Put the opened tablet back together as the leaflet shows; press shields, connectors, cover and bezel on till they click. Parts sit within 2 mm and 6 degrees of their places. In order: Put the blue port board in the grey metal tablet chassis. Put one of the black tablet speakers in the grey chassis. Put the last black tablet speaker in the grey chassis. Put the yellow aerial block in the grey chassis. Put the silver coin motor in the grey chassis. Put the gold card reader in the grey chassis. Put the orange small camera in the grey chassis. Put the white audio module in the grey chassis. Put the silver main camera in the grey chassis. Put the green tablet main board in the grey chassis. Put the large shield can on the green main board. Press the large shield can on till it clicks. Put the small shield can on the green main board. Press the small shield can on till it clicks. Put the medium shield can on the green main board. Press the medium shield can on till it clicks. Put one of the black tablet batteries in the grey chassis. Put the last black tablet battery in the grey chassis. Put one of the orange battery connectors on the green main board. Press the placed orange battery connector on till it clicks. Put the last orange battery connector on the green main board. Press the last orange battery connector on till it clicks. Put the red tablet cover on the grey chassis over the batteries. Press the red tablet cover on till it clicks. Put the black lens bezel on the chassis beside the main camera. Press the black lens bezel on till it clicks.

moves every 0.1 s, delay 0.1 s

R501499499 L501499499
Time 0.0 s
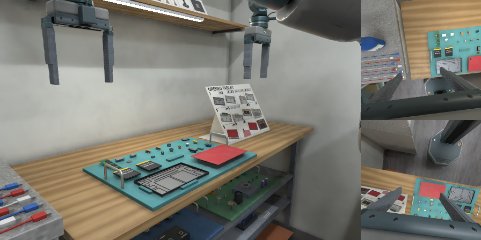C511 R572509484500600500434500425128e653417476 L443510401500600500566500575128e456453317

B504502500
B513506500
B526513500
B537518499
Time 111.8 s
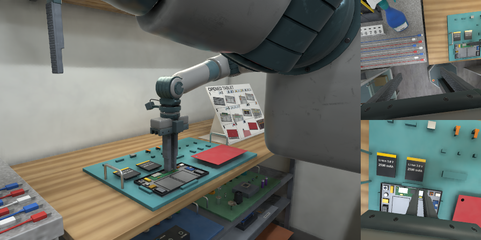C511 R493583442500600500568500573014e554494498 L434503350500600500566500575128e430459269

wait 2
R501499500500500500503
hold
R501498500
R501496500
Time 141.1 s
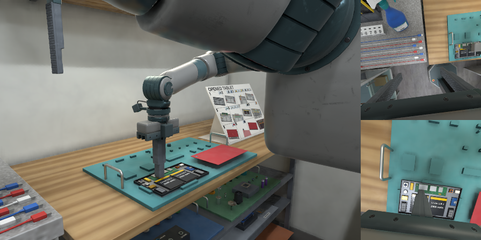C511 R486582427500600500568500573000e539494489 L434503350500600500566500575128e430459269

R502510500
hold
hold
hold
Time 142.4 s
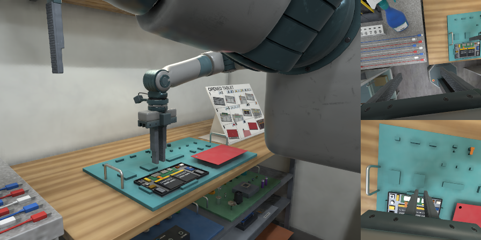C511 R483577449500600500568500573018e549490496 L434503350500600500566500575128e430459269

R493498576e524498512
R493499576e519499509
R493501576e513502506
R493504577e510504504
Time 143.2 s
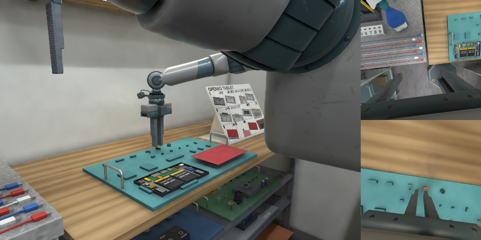C511 R478579498501600499568500573018e560491502 L434503350500600500566500575128e430459269

R499506509
R500505502
R501504499
R501503499
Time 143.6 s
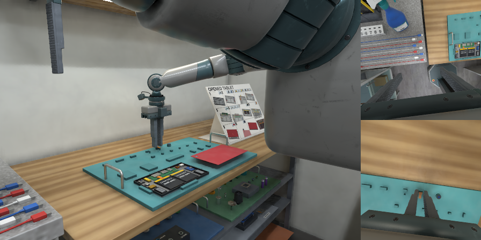C511 R477582502500600500568500573018e560492501 L434503350500600500566500575128e430459269

hold
hold
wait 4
R501499500500500500492
hold
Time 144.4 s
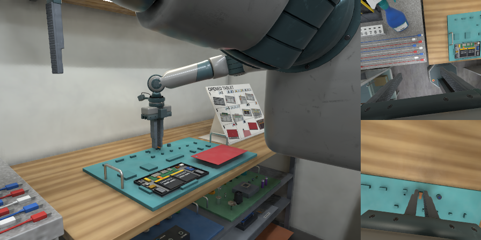C511 R477583502500600500568500573018e560493501 L434503350500600500566500575128e430459269

hold
hold
R501497500
R502493500
R503490493
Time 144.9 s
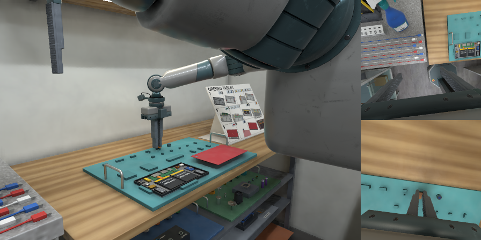C511 R477582502500600500568500573012e560493501 L434503350500600500566500575128e430459269

R507488482
R512488465
R518489447e508491504
R522492433e506491503
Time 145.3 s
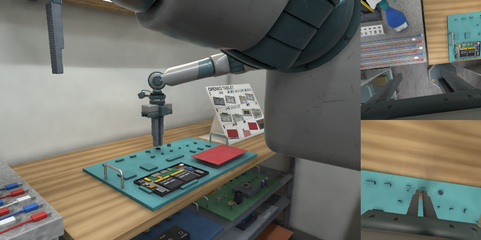C511 R479579495500600501568500573012e563490503 L434503350500600500566500575128e430459269

R524495426499500500500
R525498423
R525499423
R525502423
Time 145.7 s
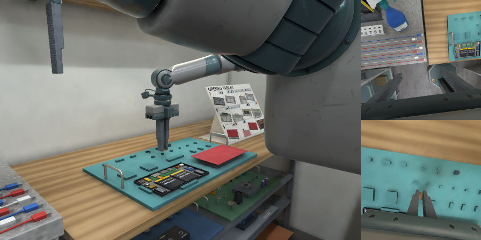C511 R486577473499600501568500573012e563488503 L434503350500600500566500575128e430460269

R525505424e478504490
R522507433e477507489
R517509449e480508490
R511509469
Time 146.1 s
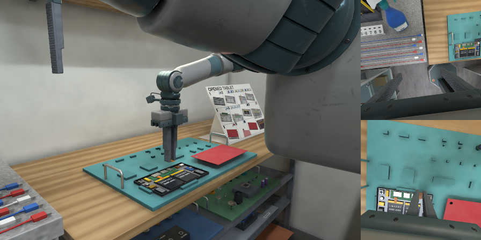C511 R494579445499600501568500573012e555490500 L434503350500600500566500575128e430459269

R506508485
R503506495
R502504499
hold
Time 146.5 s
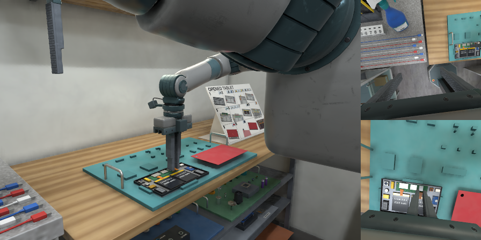C511 R496582440500600500568500573012e554493499 L434503350500600500566500575128e430459269

R501501500
hold
hold
hold
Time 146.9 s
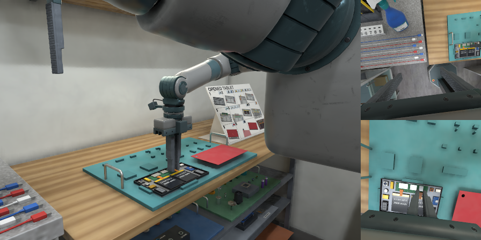C511 R496582440500600500568500573012e554493499 L434503350500600500566500575128e430459269

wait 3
R501499500500500500503
hold
R501498500
R501497500
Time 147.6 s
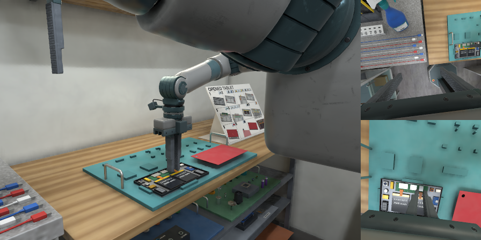C511 R496582440500600500568500573015e554493498 L434503350500600500566500575128e430459269

R503496499
R505497497
R505498496
hold
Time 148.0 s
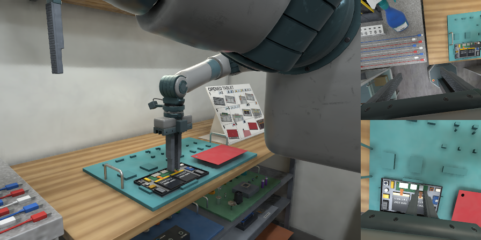C511 R496581439500600500568500573015e554492499 L434503350500600500566500575128e430459269

hold
hold
R502499500500500500485
hold
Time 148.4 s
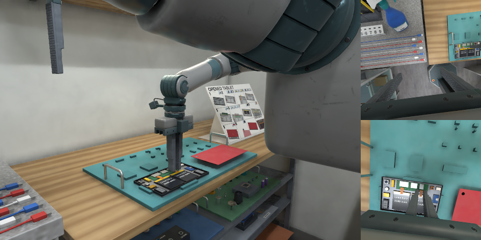C511 R497581439500600500568500573015e554492498 L434503350500600500566500575128e430459269

hold
hold
R501501500
R501504500
R501507500
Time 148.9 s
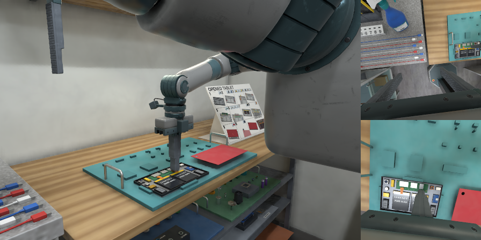C511 R497582439500600500568500573000e554493498 L434503350500600500566500575128e430459269

R501509500
R501510500
hold
hold
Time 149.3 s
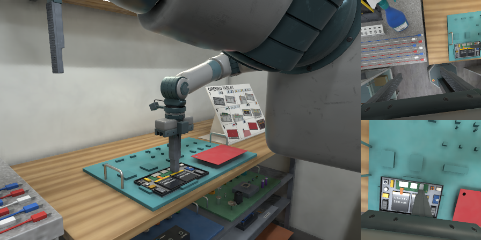C511 R497583439500600500568500573000e554493498 L434503350500600500566500575128e430459269

hold
R501501500
R502493501500501500500
R508485506500507500500
R517478514500516500540
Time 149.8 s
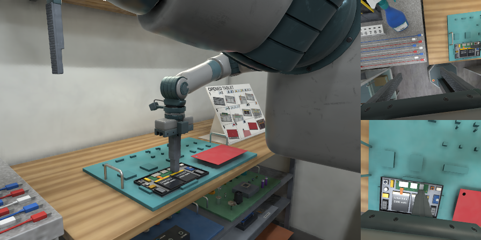C511 R497582439500600500568500573000e554493499 L434504350500600500566500575128e430459269

R532479526500531500540
R544485536500543500540
R551492543500552500540e568497524
R554495545500555500540e572499520
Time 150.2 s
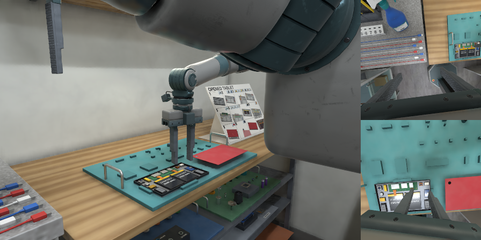C511 R505576446500600500587500550049e565490504 L434503350500600500566500575128e430459269

R554498545500556500540e575500516
R554500545500556500539e576501511
R554502545500556499500
R553504544500554499500
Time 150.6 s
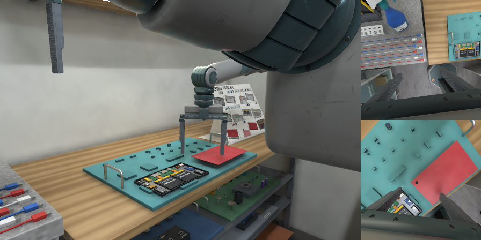C511 R523575462499600500599501486128e591490510 L434503350500600500566500575128e430459269

R543506536500543499500
R530508525500530500500
R516506513500516500500
R507503505
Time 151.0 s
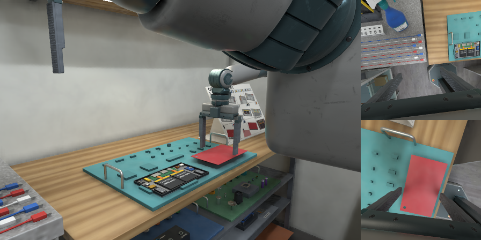C511 R539577475499600500576500435128e615491510 L434503350500600500566500575128e430459269

hold
hold
hold
hold
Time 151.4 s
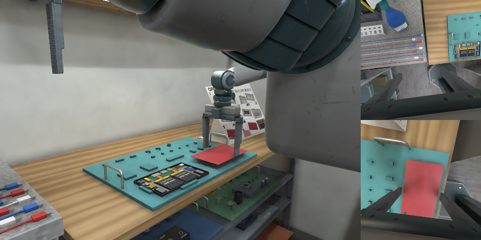C511 R540578476500600500573500432128e616492510 L434503350500600500566500575128e430459269

hold
hold
R500499499
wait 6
R501503499
R501507499501501500500
R501508499
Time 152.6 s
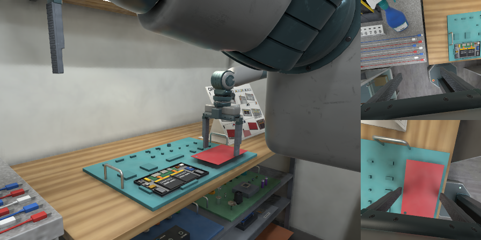C511 R540579476500600500573500432128e615492510 L434503350500600500566500575128e430459269

R500506499
R500503499500500500500
R501501499500500500493
R501499500
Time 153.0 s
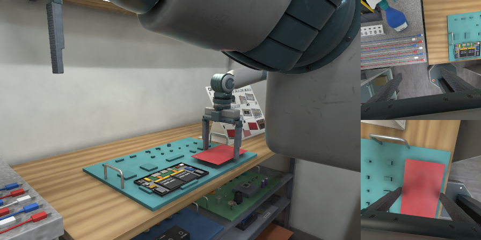C511 R540581476500600500573500432124e615493510 L434503350500600500566500575128e430459269

hold
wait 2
R501496499
R499492498
R493489490
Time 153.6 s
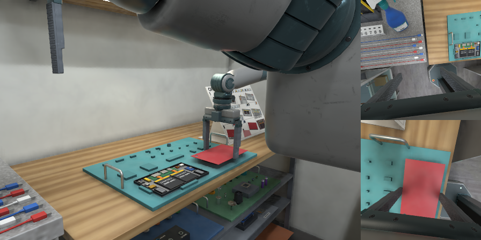C511 R540580476500600501573500432124e615493510 L434503350500600500566500575128e430459269

R483488480
R469489465e447497502
R457491453e429500500
R449493445e416502495
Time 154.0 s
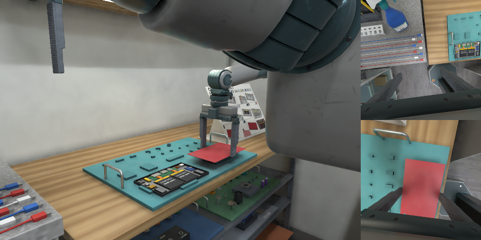C511 R535577470500600501573501432124e607492511 L434503350500600500566500575128e430459269

R447496442e413505489
R447498441e414507483
R447501440e415510476
R448506441e418511470
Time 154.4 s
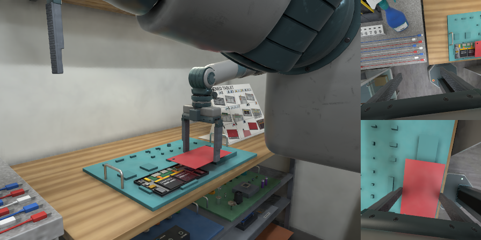C511 R515575449500600501573500432124e571494505 L434503350500600500566500575128e430459269

R450510444
R461513455
R473512469
R487509484
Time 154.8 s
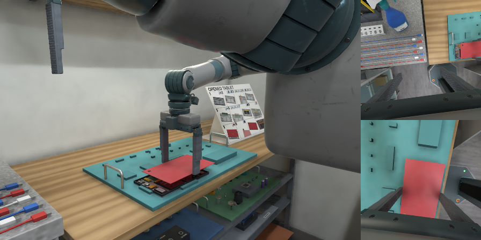C511 R500578432501600501573500432124e552497497 L434503350500600500566500575128e430459269

R495506494
R500504499
R501503500
R501502500
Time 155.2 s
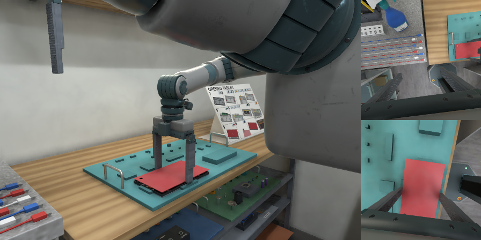C511 R496581428500600501573500432124e547500494 L434503350500600500566500575128e430459269

hold
hold
hold
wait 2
R502499501
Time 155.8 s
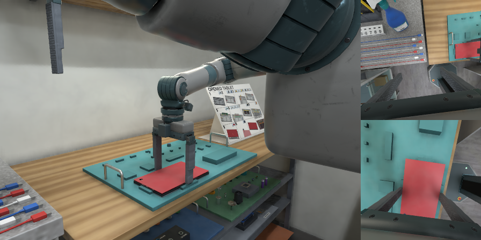C511 R496582428500600501573500432124e547500494 L434503350500600500566500575128e430459269

hold
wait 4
R502499500500500500503
hold
R502498500
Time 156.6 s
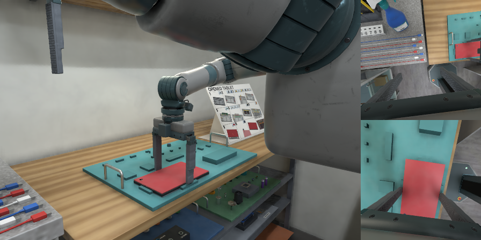C511 R496582428500600501573500432127e548500494 L434503350500600500566500575128e430459269

R501496500
R501495500
hold
R502497501
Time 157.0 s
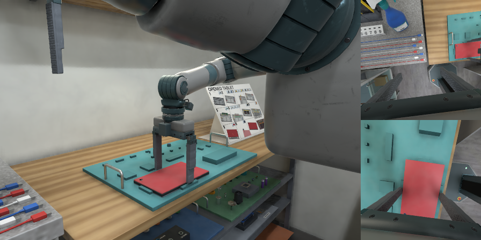C511 R496581428500600501573500432127e548500494 L434503350500600500566500575128e430459269

hold
R502499501499500500460
R501499500499500500460
R501500500500500500460
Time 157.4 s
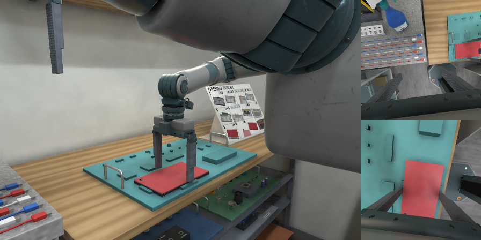C511 R496581429500600500573500432127e548499494 L434503350500600500566500575128e430459269

hold
R501499499500500500472
hold
R501500500
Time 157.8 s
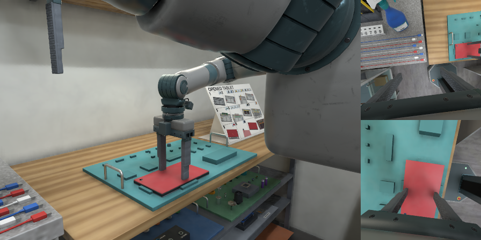C511 R496581429500600500573500432084e548499494 L434503350500600500566500575128e430459269

R501504500
R502507500
R502509500
R502510500
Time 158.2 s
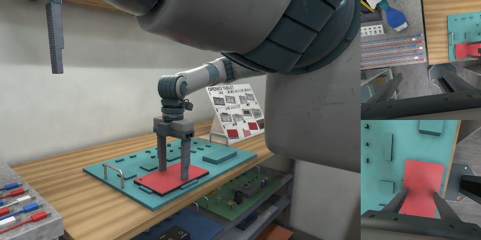C511 R496582429500600500573500432084e548500494 L434503350500600500566500575128e430459269

R502513500
R502514500
R502514500
hold
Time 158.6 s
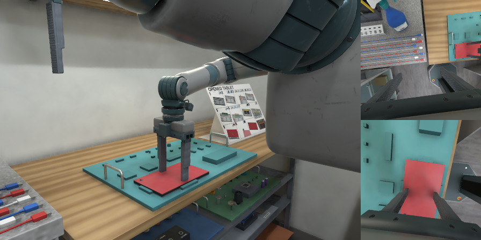C511 R496582429500600500573500432084e548501494 L434503350500600500566500575128e430459269

hold
R502508500
R502503500
R502498500
R502494502
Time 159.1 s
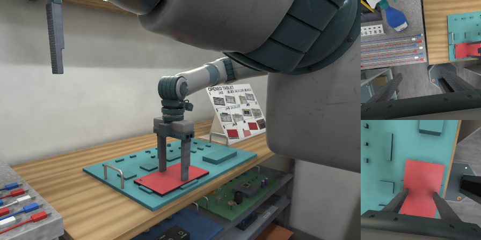C511 R496582429500600500573500432084e548501494 L434504350500600500566500575128e430459269

R501489511
R500486524500500500460
R498487543500500500460
R496490559500500500460
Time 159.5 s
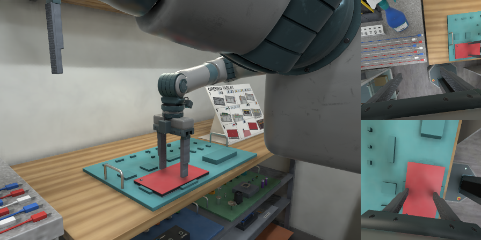C511 R496579432500600500573500432067e550498496 L434503350500600500566500575128e430459269

R495493569500500500478e535487518
R495495572e535487517
R496496572
R495497573
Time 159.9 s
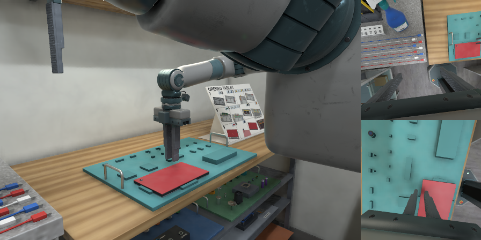C511 R494577453501600499573499432022e562494502 L434503350500600500566500575128e430459269

R495498573
R495500573
R496502573
R496503573501500501500
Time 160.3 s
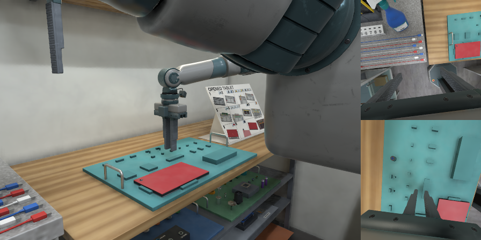C511 R492576478501600499573499432022e571493506 L434503350500600500566500575128e430459269

R495505573e504502501
R495507570e497504499
R496508556e495504498
R498509538
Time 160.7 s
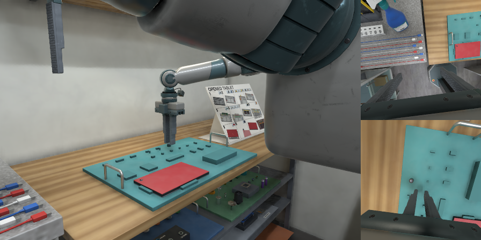C511 R490579506501600499573499432022e573494506 L434503350500600500566500575128e430459269

R499509520
R500508508
R500506502
R500504499
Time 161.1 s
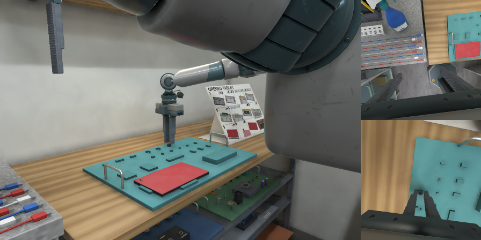C511 R489582513500600500573500432022e572495506 L434503350500600500566500575128e430459269

hold
hold
hold
R501499500
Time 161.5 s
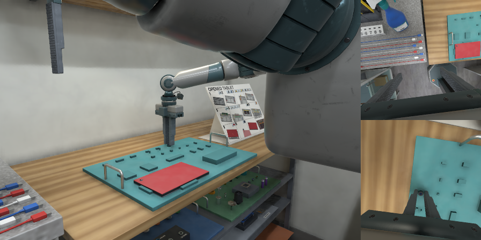C511 R489583513500600500573500432022e572496506 L434503350500600500566500575128e430459269

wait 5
R501499500500500500492
hold
hold
hold
R501498499
R501495499
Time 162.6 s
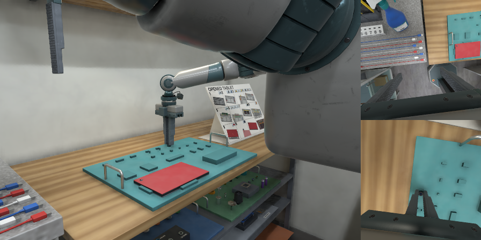C511 R489583513500600500573500432016e572496506 L434503350500600500566500575128e430459269

R500490493
R498486482
R495485463
R492487444
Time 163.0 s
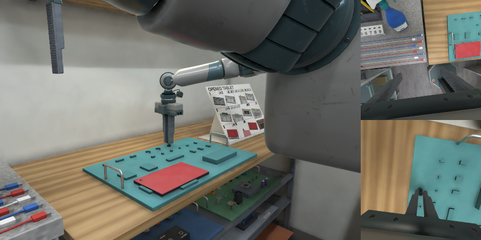C511 R488579510500600500573500432016e572495506 L434503350500600500566500575128e430459269

R489489429e481495494
R487492422e473495491
R487494420e470498489
R487497419e465500486
